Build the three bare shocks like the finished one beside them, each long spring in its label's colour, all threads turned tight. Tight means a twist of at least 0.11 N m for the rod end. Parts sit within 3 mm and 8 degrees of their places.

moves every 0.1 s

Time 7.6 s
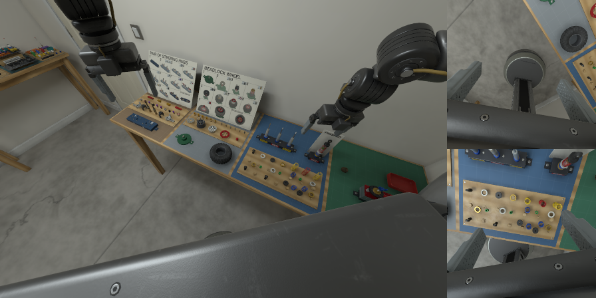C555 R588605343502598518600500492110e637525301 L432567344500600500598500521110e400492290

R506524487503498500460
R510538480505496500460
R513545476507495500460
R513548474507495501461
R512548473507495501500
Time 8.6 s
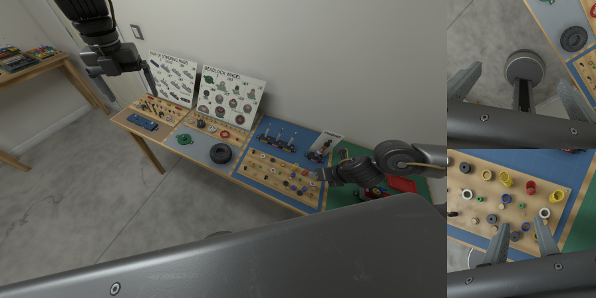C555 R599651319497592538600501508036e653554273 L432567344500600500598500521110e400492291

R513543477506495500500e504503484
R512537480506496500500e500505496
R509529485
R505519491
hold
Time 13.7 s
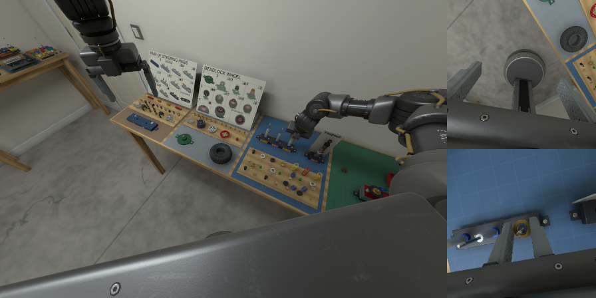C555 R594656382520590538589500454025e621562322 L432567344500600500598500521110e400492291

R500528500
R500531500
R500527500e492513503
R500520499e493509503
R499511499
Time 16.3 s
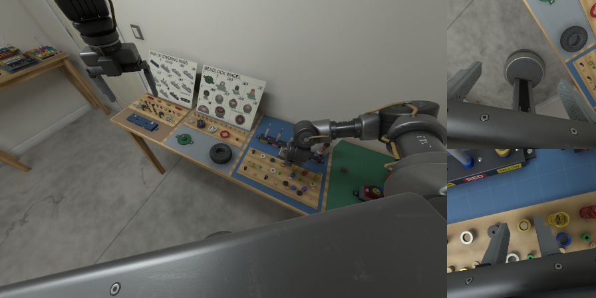C555 R579665351520590539589500454037e619570322 L432567344500600500598500521110e400492291

R500526502
R500530501
R500523501
R500513500
hold
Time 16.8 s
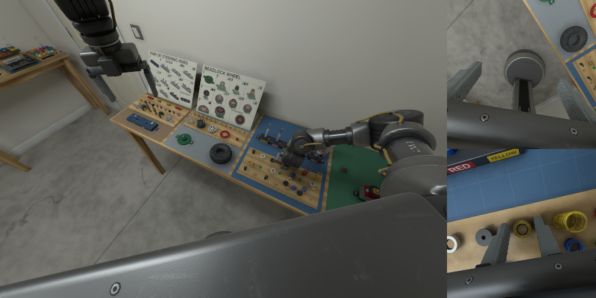C555 R579677352520590539589500454037e617576321 L432567344500600500598500521110e400492290

hold
hold
R500499500500500500483
R500500500
hold
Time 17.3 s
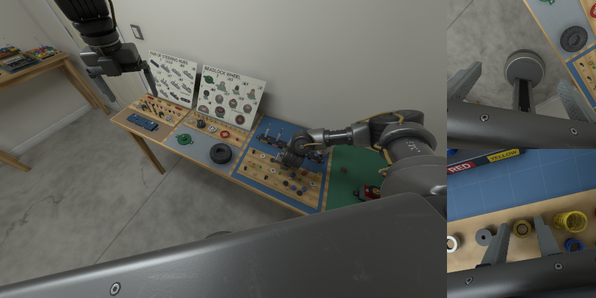C555 R579676352520590539589500454032e617576321 L432567344500600500598500521110e400492291

hold
hold
hold
R500497501
R499483505500500500490
R498467512
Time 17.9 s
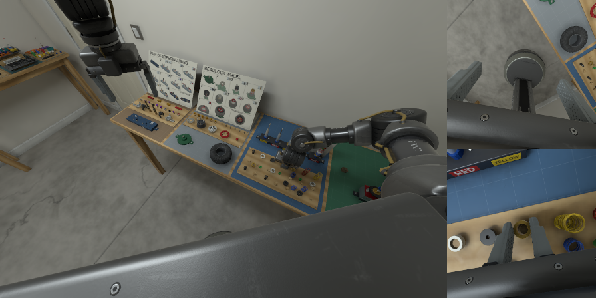C555 R579672353520590539589501454025e618575321 L432567344500600500598500521110e400492291

R496459525e496473512
R494460536
R493461542
R493461543
R494463540
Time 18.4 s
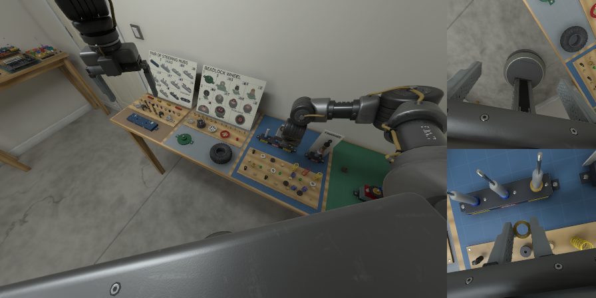C555 R576652372520590539589500454025e614562327 L432567344500600500598500521110e401492290

R494466536
R496474528
R497482519
R498490510
hold
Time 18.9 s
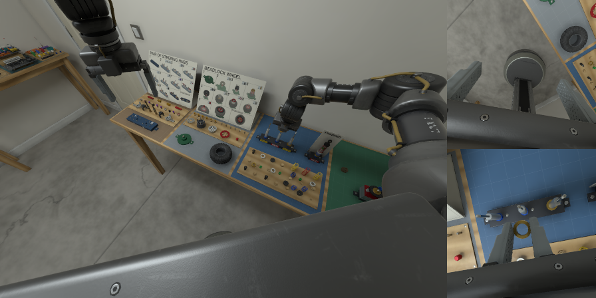C555 R574642383520590539589500454025e610556330 L432567344500600500598500521110e401492290

hold
hold
R507502512
R513505524
R511515522
R506526512
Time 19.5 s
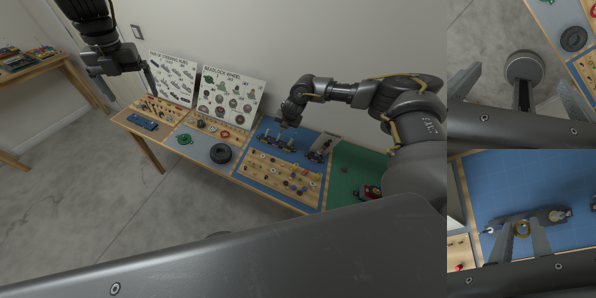C555 R578644390520590539589500454025e609557331 L432567344500600500598500521110e401492291

R502531503e495514501
R500530500
R499527499
R499528499
R500529500
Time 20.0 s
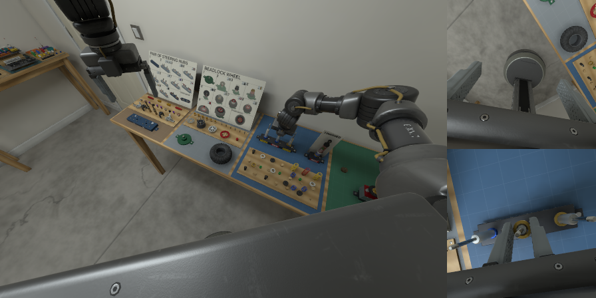C555 R578660391521590539589500454025e606566331 L432567344500600500598500521110e400492291

R500531500
R500527500
R500520499
R500510499
hold
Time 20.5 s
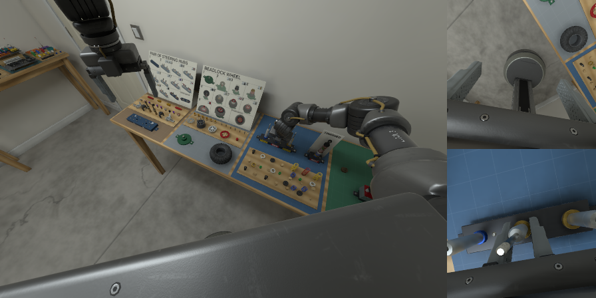C555 R578672390520590539589500454025e604573331 L432567344500600500598500521110e400492291

R500500500
hold
R500500500500500500511
hold
hold
hold
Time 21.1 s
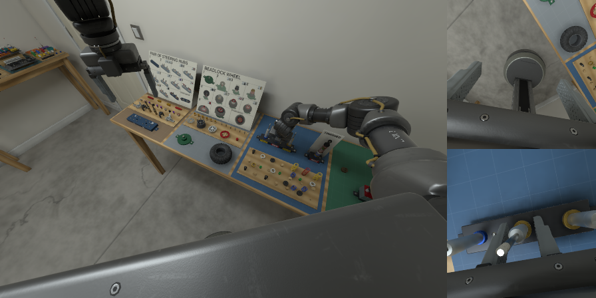C555 R578672390520590539589500454036e604573331 L432567344500600500598500521110e400492291

R499499498
R493497488500499500500
R487494478500497500500
R484494475500491500500
R483495478500484500500
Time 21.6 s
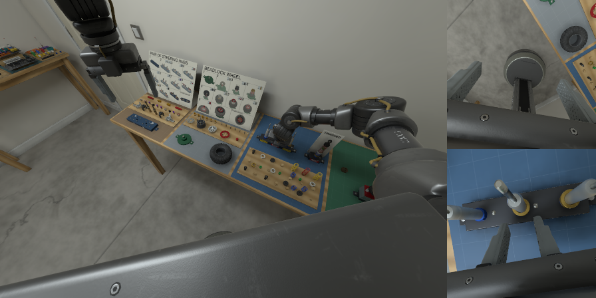C555 R573670382517590541592500462036e606572329 L432567344500600500598500521110e400492291

R483496480499480500500
R482497482500480500500e511494495
R481498483500480500500e509494496
R479498483500480500500
R479498483500480501500
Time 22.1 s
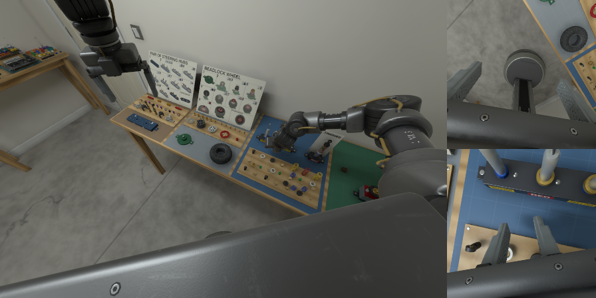C555 R563668373502590544600500497036e612569327 L432567344500600500598500521110e400492291

R479498482500480501500
R480498482499480500500
R480498483500480500500
R479499483500480500500
R479499482500480500500
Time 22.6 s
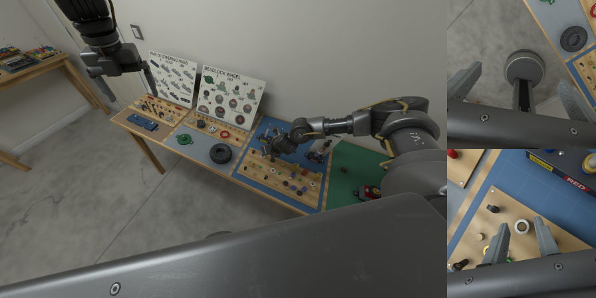C555 R554668365488590542596500529036e615569325 L432567344500600500598500521110e400492291

R479498482500480500500
R480498481500480501500e501497500
R480498482500480501500e500497501
R480498482500480500500
R481498482499486500500
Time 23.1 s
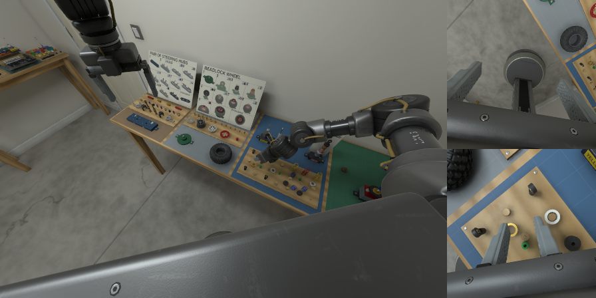C555 R542666354473590534578500563036e615568325 L432567344500600500598500521110e400492291

R483499484499493500500
R489499490500497500500
hold
hold
hold
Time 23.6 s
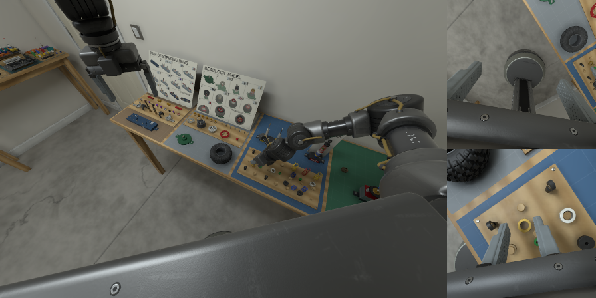C555 R539666351471590533575500566036e613569326 L432567344500600500598500521110e401492291

R500514500
R499526501
R500529501
R500522501
R500513499
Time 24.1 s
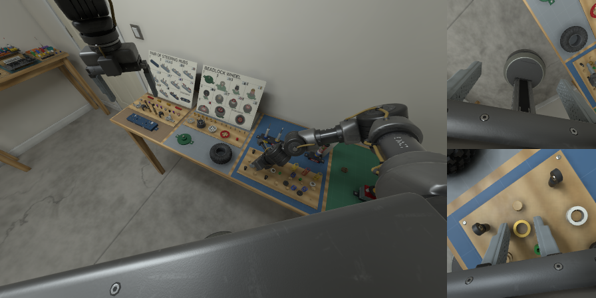C555 R539677351471590533575500566036e611576325 L432567344500600500598500521110e401492290

R500505499
hold
R500499500
R500499500500500500484
hold
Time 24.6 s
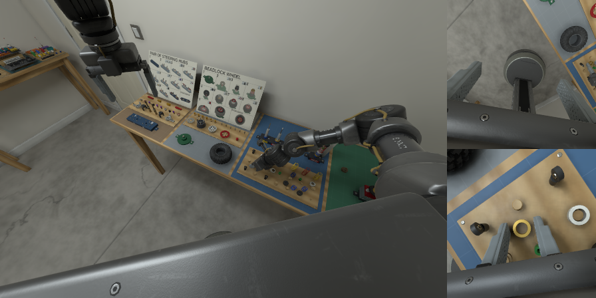C555 R539677351471590533575500566036e611576325 L432567344500600500598500521110e401492291

hold
hold
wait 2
R500498500
R500487502500502500490
R502477505500504500500
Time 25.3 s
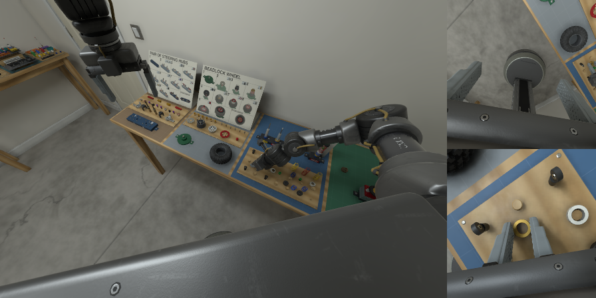C555 R539675351471590533576500565025e611575325 L432567344500600500598500521110e400492290

R505476511500509500500
R508480516500515500500e497485506
R509484518500518500500
R509485519500519500500
R510486520500519500500
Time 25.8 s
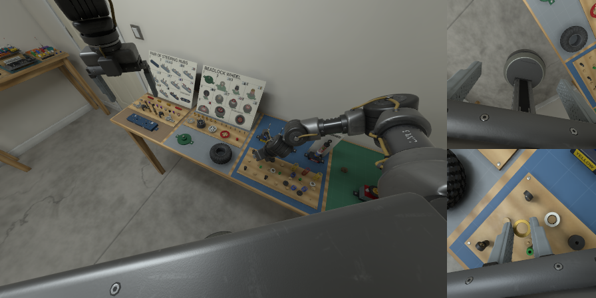C555 R543665359480590539590500544025e611569328 L432567344500600500598500521110e400492291

R510486519500519500500
R510486519500519499500
R510485519500519499500
R510485519500519500500
R510486519500519500500
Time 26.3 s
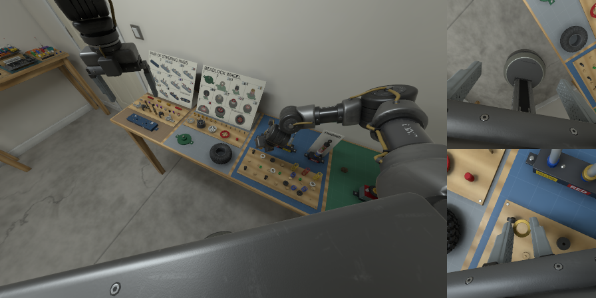C555 R548658369494590543599500512025e606564331 L432567344500600500598500521110e400492291

R510486518500519500500
R510486518500518499500
R510486518500518499500
R510486518500519500500e483488509
R510485518500519500500e484487509
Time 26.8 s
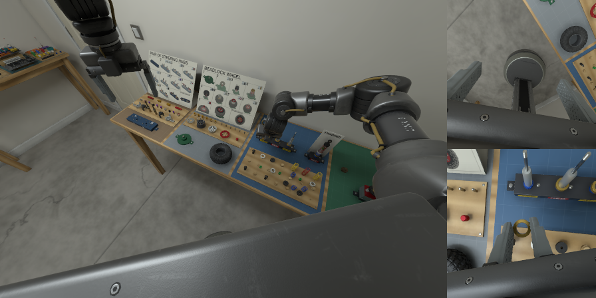C555 R553651379509590543598501479025e600560335 L432567344500600500598500521110e400492291

R510485518500518500500e485491507
R509485518500517500500
R509485518500514500500
R508487517500508499500
R507488515
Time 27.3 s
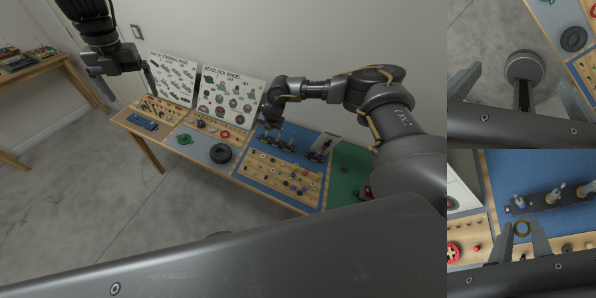C555 R557644387519590539589501455025e594555338 L432567344500600500598500521110e401492290

R504493509
hold
hold
hold
R507501512
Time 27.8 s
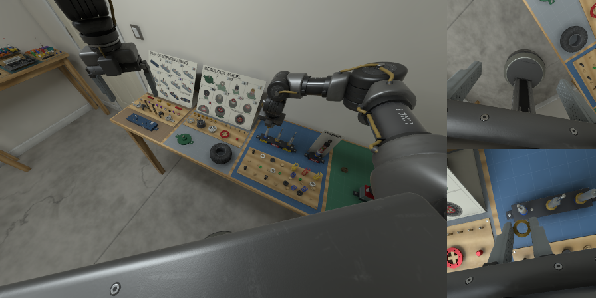C555 R559641390520590539589500454025e593554338 L432567344500600500598500521110e400492291

R512504524
R511515521
R505526511
R502531503
R500529501
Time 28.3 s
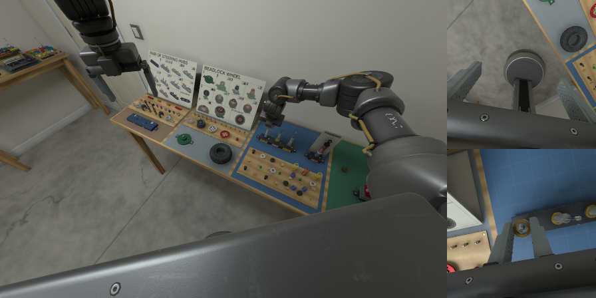C555 R562650398520590539589500454025e591560338 L432567344500600500598500521110e400492290

R500528499
R499527499
R500529499
R500531500
R500527500500500501500
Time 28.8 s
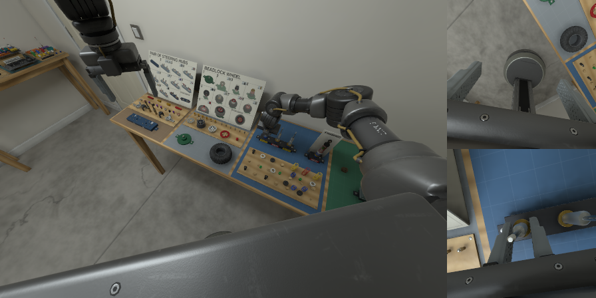C555 R562667398520590539589500454025e588570338 L432567344500600500598500521110e400492290

R499519499
R500510499
hold
hold
R500500500
R500500500500500500510
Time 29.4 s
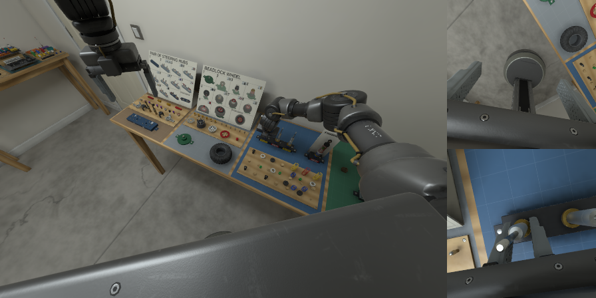C555 R562671398520590539589500454025e587573337 L432567344500600500598500521110e401492291

hold
hold
hold
R499499497
R493496483e505493500
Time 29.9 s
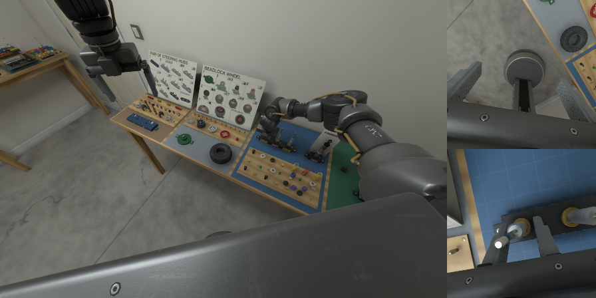C555 R562671397520590539589500454035e587573337 L432567344500600500598500521110e401492290

R488493467500499500500e510492499
R493492457500493500500
R503494453500486500500
R512495453500481500500
R516497454499480500500
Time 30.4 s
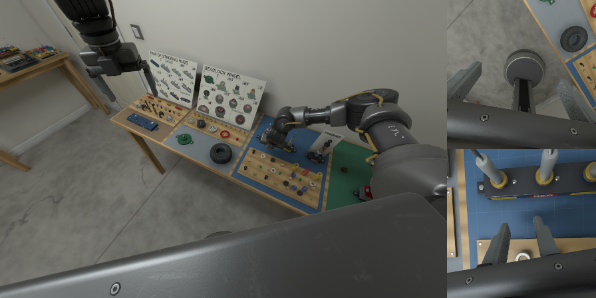C555 R562667375512590543596500473035e602569333 L432567344500600500598500521110e401492291

R518497455499480500500
R518497455500479500500
R517497454500479500500
R517497454500480500500e544493464
R517497454500480500500
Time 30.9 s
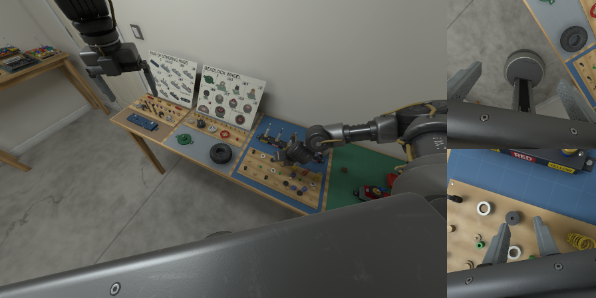C555 R572666352496590544600500509035e625566317 L432567344500600500598500521110e401492291

R518497454500480500500
R518498453499479500500
R517497454500479501500
R517497454500480501500
R517497456500482500500
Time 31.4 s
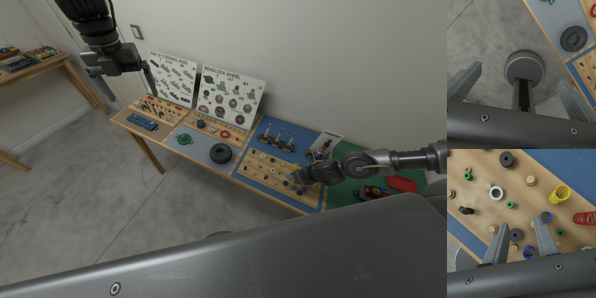C555 R580665330482590540592500540035e644563293 L432567344500600500598500521110e400492291

R514498463500488500500
R511499472
R507499484
hold
hold
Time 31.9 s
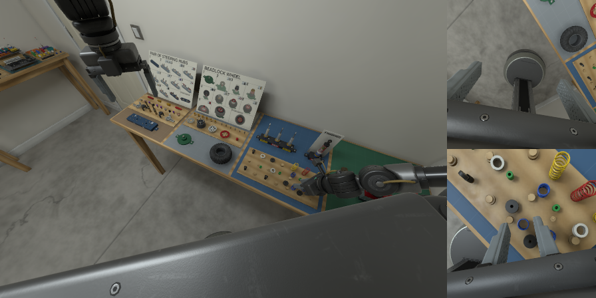C555 R585664318478590538587500549035e650560281 L432567344500600500598500521110e400492291

hold
hold
R499514500
R498526500
R498530500
